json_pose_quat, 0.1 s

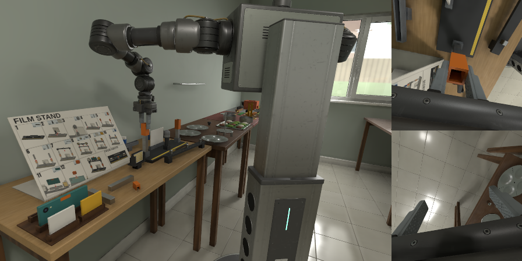R 544 -250 369, 0 0 -100, 0 100 0, 110. L 334 500 175, 0 0 -100, -55 -84 0, 28. Camera -754 397 417, 96 -14 -23, -13 -99 4
{"right": {"position": [0.544, -0.250, 0.369], "rotation": [0.000, 0.000, -1.000, 0.000], "gripper": 0.110}, "left": {"position": [0.334, 0.500, 0.175], "rotation": [0.001, -0.958, 0.287, -0.001], "gripper": 0.028}}

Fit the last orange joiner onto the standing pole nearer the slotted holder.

{"left": {"position": [0.334, 0.500, 0.170], "gripper": 0.001}}
